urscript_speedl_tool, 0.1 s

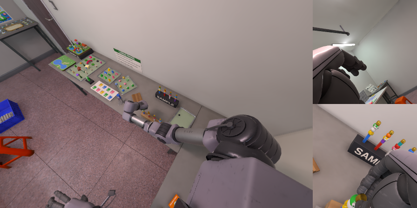R -123 820 429, -1 100 0, 68 1 73, 8, tips 15 36 124, 22 60 125, 5 58 125, -12 42 56, -28 40 51. L -378 599 -125, -77 61 19, 58 79 -19, 96, tips 15 12 123, 26 -105 124, 5 -106 125, -16 -106 122, -40 -102 103. Base. Camera 983, 0 87 50, 100 0 0

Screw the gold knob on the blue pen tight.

speedl(in_tool([0.000, 0.006, -0.001, -0.02, 0.00, 0.33]), a=5) # right
rq_move(255) # right
set_thumb([-0.010, -0.070, 0.020]) # right
set_index([0.010, 0.049, 0.012]) # right
set_middle([0.000, 0.035, 0.012]) # right
set_ring([0.000, 0.000, 0.000]) # right
set_little([0.000, 0.000, 0.000]) # right
speedl(in_tool([0.000, 0.000, 0.000, 0.00, 0.00, 0.00]), a=5) # left
rq_move(0) # left
set_thumb([0.000, 0.000, 0.000]) # left
set_index([0.000, 0.000, 0.000]) # left
set_middle([0.000, 0.000, 0.000]) # left
set_ring([0.000, 0.000, 0.000]) # left
set_little([0.000, 0.000, 0.000]) # left
set_base([0.000, 0.000, 0.00])
